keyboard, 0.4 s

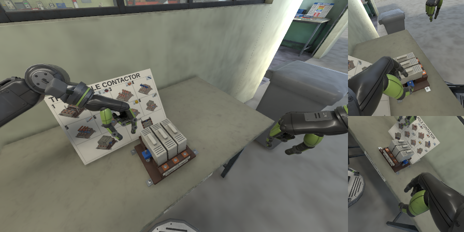R 304 323 205, 0 100 0, -86 0 52, 18, tips 15 24 124, 15 70 125, 6 44 74, -10 40 66, -21 39 60. L -149 319 254, 24 90 -37, -82 -2 -58, 14, tips 15 -26 124, 16 -68 125, 6 -44 74, -10 -40 66, -21 -39 59. Base. Camera 536, 0 69 72, 100 0 0

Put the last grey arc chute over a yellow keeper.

esc
